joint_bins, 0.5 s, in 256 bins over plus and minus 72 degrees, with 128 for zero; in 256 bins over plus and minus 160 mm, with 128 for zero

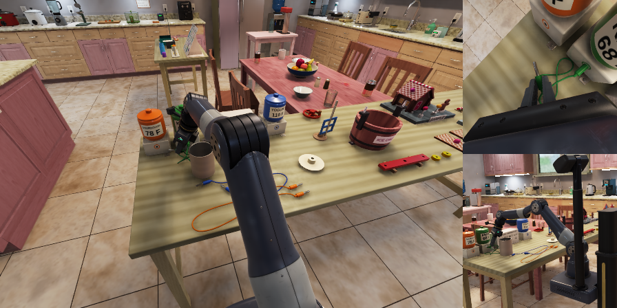R joints -9 51 46 22 69 -61, 687 182 87, 18 38 -91, 90 -43 0, 13. Torso joints 393. Base. Head -14 40. Camera 24 133 588, 74 -19 -64, -24 -97 0

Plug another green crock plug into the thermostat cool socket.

135 127 119 122 130 161 22 128 128 128 128 128 128
